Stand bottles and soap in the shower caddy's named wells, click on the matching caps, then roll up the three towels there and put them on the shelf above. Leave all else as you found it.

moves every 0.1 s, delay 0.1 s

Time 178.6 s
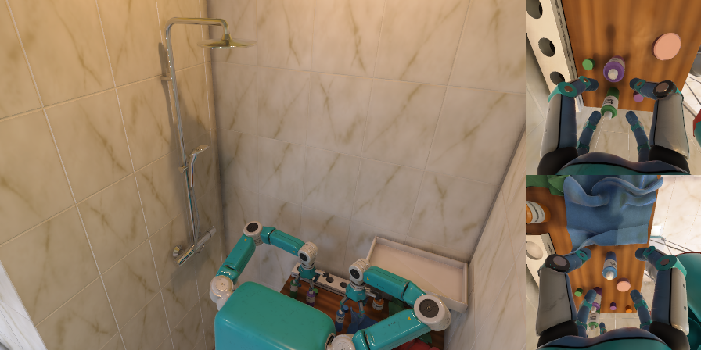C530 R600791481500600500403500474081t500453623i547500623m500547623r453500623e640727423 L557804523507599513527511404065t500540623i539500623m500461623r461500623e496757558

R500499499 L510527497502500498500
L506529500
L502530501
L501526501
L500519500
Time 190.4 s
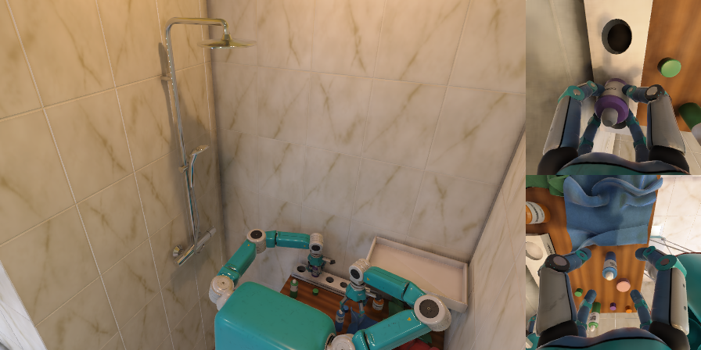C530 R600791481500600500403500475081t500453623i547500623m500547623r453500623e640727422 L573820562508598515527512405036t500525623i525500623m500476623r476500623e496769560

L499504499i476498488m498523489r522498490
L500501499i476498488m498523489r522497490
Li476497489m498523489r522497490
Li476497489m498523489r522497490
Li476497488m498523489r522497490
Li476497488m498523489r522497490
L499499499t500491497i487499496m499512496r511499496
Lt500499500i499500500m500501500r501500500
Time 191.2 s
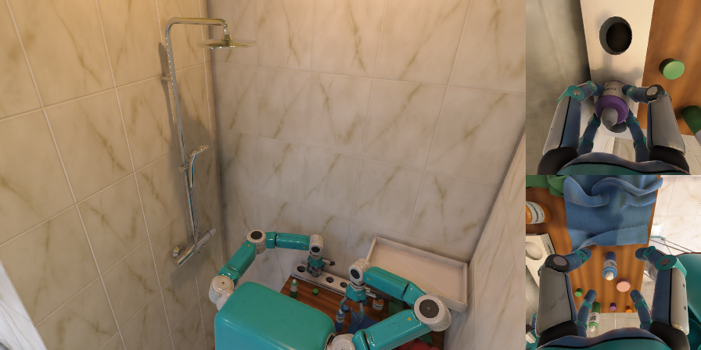C530 R600791481500600500403500475081t500453623i547500623m500547623r453500623e640727422 L573822562508598515527512405037t500525623i526500623m500475623r475500623e496770561

Lt500502500i501500500m500499500r499500500
Lt500503500i502500500m500498500r497500500
Lt500503500i503500500m500497500r497500500
Lt500508500i508500500m500491500r491500500
Li508500499m500489499r491500500
Lt500506500m500492499
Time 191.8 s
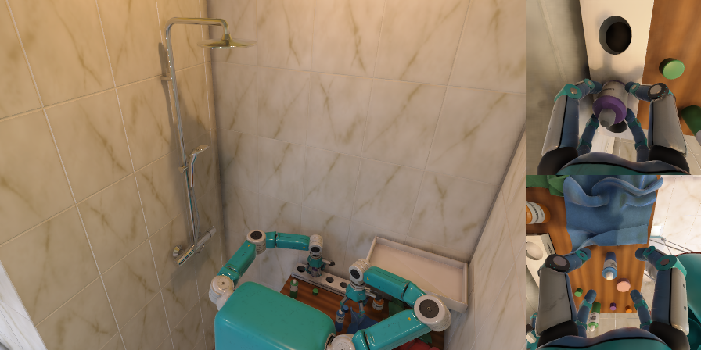C530 R600791481500600500403500475081t500453623i547500623m500547623r453500623e640727422 L572822562508598515527512405053t500534623i533500624m500467623r467500623e496770561

Lm500497500
hold
hold
hold
L500493499
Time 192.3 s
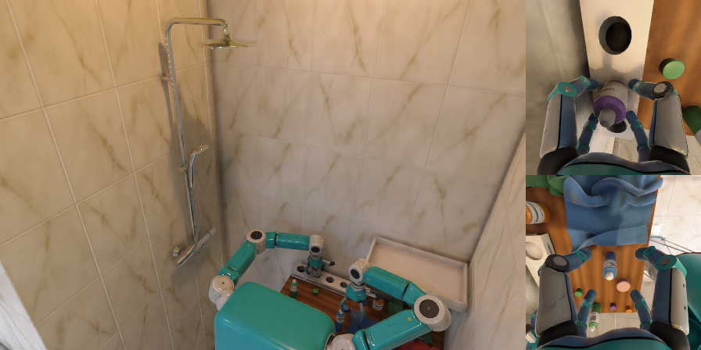C530 R600791481500600500403500475081t500453623i547500623m500547623r453500623e640727422 L573822562508598515527512405059t500536623i536500623m500464623r464500623e496770561

L500485499
L499475499
L498469498
L497468497
L494470494
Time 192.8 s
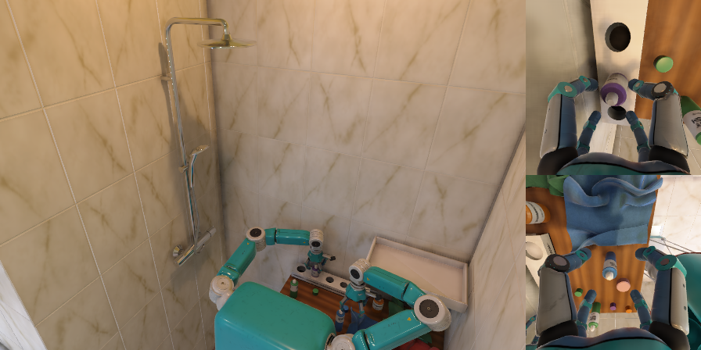C530 R600791481500600500403500475081t500453623i547500623m500547623r453500623e640727422 L572810562509598515527512405059t500536623i536500623m500464623r464500623e496764560

L486478488
L479489482
L475495479
L475498478
L475499478
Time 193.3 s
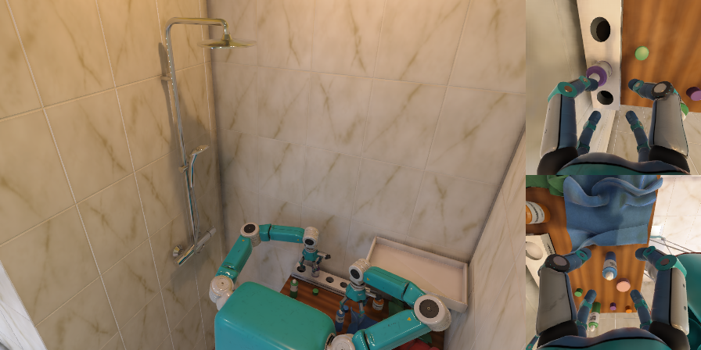C530 R600791481500600500403500475081t500453623i547500623m500547623r453500623e640727422 L562804553509598516527513405059t500536623i536500623m500464623r464500623e488760563

L475500478
L475499478
L475499478
L475499478
L475499479
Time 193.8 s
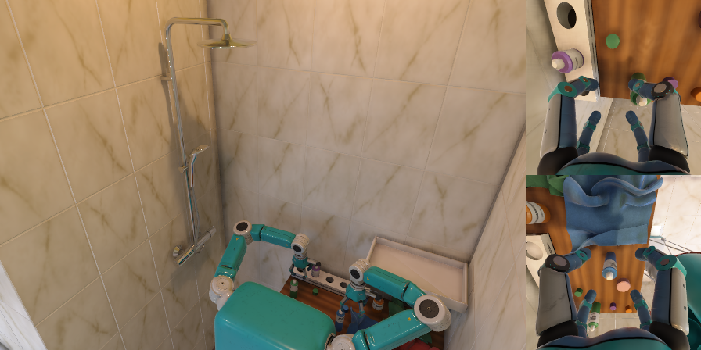C530 R600791481500600500403500475081t500453623i547500623m500547623r453500623e640727422 L548804541509598516527513405059t500536623i536500623m500464623r464500623e479759566

L480499484
L487499489
L493499494
Le499496499
hold
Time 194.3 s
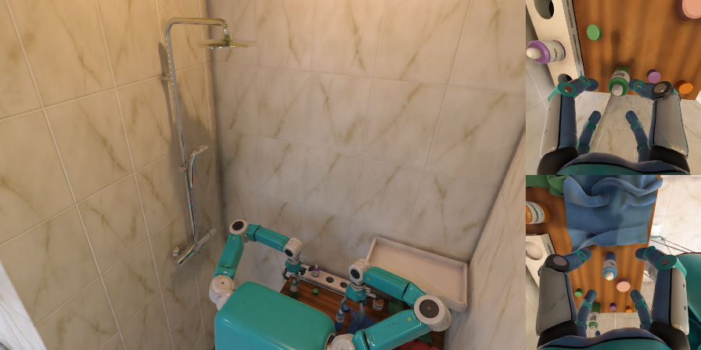C530 R600792481500600500403500475081t500453623i547500623m500547623r453500623e640727422 L542804537508598515527513405059t500536623i536500623m500464623r464500623e476758566

L500498499
L500499499
L500503499
L500508499
L500515499
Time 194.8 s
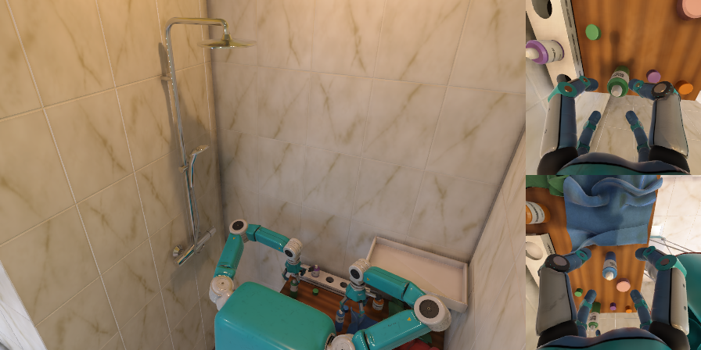C530 R600791481500600500403500475081t500453623i547500623m500547623r453500623e640727422 L542806536508598515527513405059t500536623i536500623m500464623r464500623e476759566

L499520499
L499523499
L499522499
L499517499
L499511499
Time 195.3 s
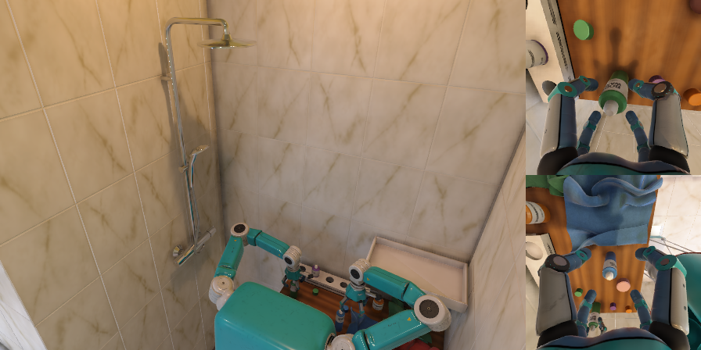C530 R600791481500600500403500475081t500453623i547500623m500547623r453500623e640727422 L541817536508598515527513405059t500536623i536500623m500464623r464500623e477765567

L499505499
hold
hold
Lt500496500i496500500m500504500r504500500
Lt500495500m500505500r505500500
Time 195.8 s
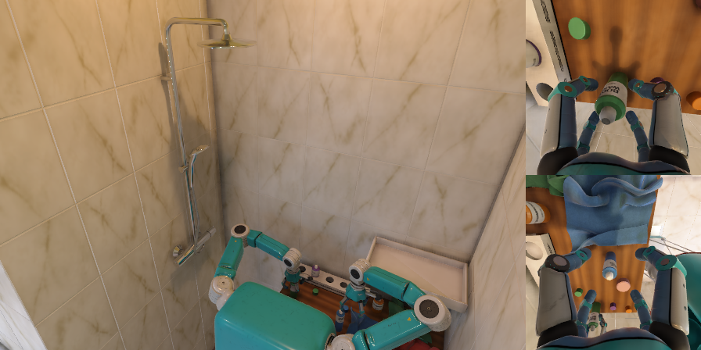C530 R600791481500600500403500475081t500453623i547500623m500547623r453500623e640727422 L541819536508598515527513405058t500535623i536500623m500464623r464500623e477766568

Lt500495500i496500500m500505500r505500500
Lt500495500i496500500m500505500r505500500
Lt500495500i496500500m500505500r505500500
Lt500495500i496500500m500505500r505500500
Lt500495500i496500500m500505500r505500500
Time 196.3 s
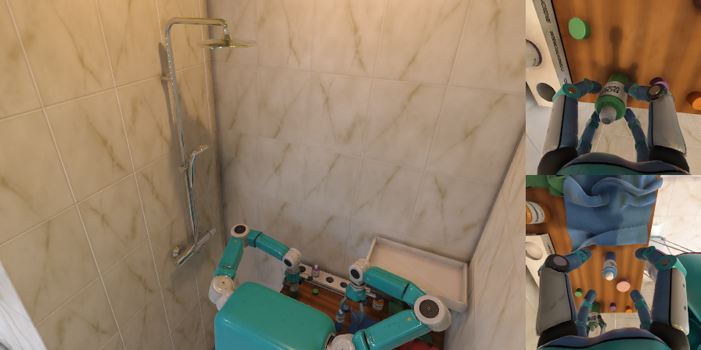C530 R600791481500600500403500475081t500453623i547500623m500547623r453500623e640727422 L541819536508598515527513405042t500527623i530500623m500472623r472500623e477766568

Lt500495500i496500500m500505500r505500500
Lt500495500i496500500m500505500r505500500
Lt500501500i496500501m500501500r505500500
Lt500501500i501500501r506500500
Lt500493497i492500497m500510496r508500496
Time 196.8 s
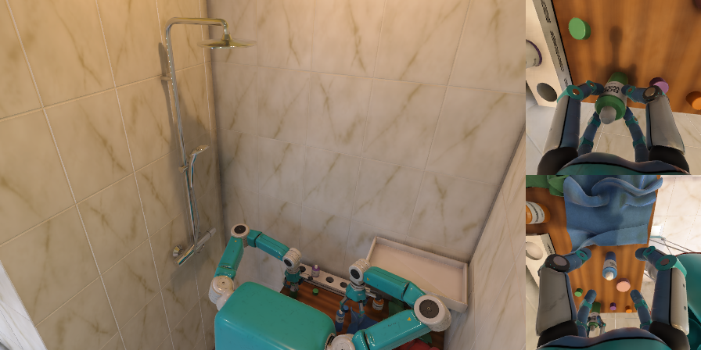C530 R600791481500600500403500475081t500453623i547500623m500547623r453500623e640727422 L541819536508598515527513405038t500525624i527500624m500474624r477500624e477766568

Lt500486495i484500493m500518492r516500492
Li483500493m500519492r516500492
Lt500488495
Lm500517493
hold
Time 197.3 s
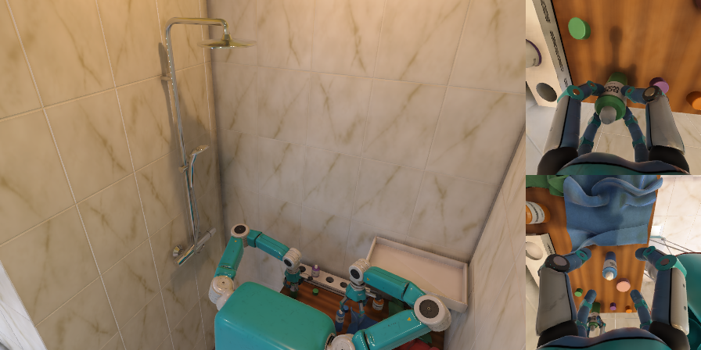C530 R600791481500600500403500475081t500453623i547500623m500547623r453500623e640727422 L541819536508598515527512405033t500523623i526500623m500476623r479500623e477766568

hold
hold
L501492500
L502485500
L504476500
